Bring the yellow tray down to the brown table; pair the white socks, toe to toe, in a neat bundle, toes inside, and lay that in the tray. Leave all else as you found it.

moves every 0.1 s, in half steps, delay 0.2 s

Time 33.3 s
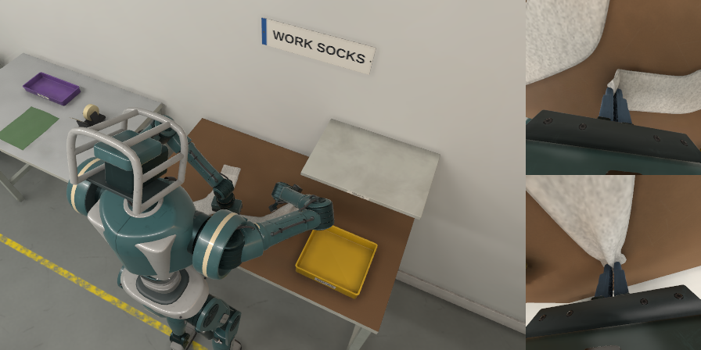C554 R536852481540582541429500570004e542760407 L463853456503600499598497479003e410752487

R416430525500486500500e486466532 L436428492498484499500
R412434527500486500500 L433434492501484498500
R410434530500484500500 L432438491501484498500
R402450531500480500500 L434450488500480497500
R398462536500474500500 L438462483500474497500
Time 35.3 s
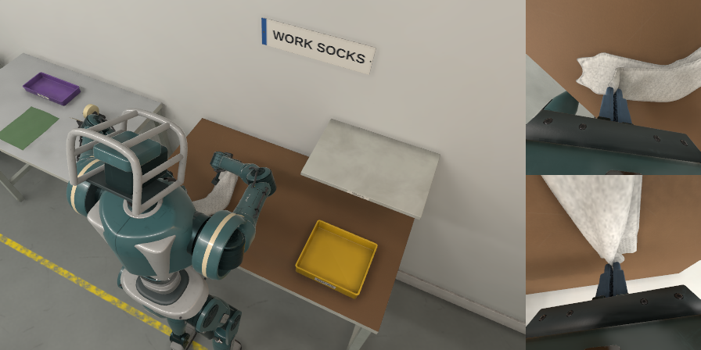C554 R463850521514583555403500524002e497768439 L413851463510599504594489531003e349759491

R499522504501500498537 L490510500500500500540
L488500496500500500540
R501506498 L485502494500500500540
L483502492500500500533
R501500498 L485502494e476506489
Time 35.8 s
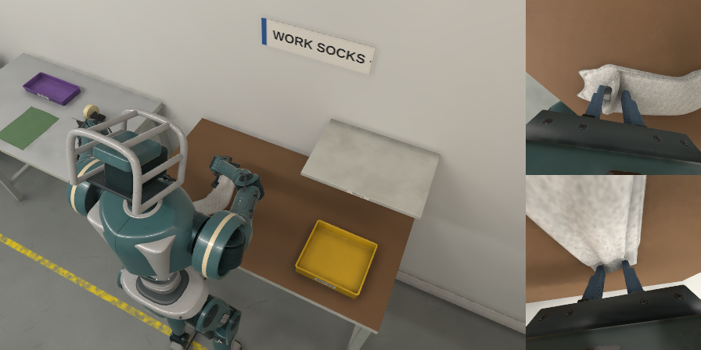C554 R461858524514582555403500524036e488774439 L410857465510599504594489531035e347762489

R502476494 L484500495e471508486
R500448490 L484500495e472506487
R502426481499500502500 L484500495
R508424469498500503540 L485502494
R530438450496500502540
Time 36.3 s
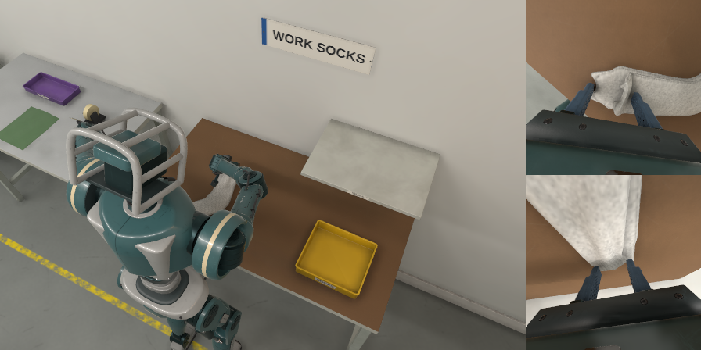C554 R461853523514582555403500524046e492771439 L405858463510599504594489531068e341763486

R552458431492500501540 L496500499
R566474419489500502540
R570480417488500503540 L500500500
R569484415488500503500
R568484416488500503500
